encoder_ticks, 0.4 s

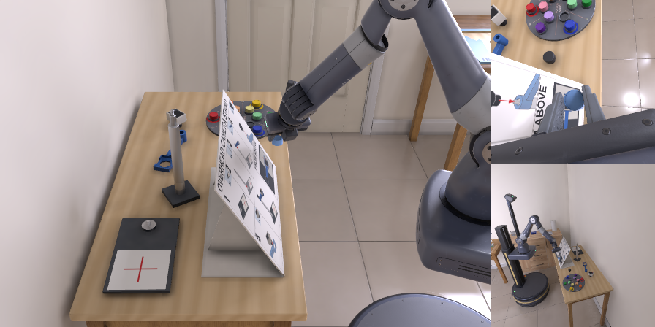R joints 2 45 96 114 -30 108, 568 -121 150, 37 -48 -80, -80 -60 -1, 28. Torso joints 518. Base. Camera 263 974 898, 27 -75 -60, -94 -34 0
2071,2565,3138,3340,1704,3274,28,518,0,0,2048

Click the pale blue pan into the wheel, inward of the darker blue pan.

2209,2661,2975,3418,1747,3100,0,518,0,0,2048
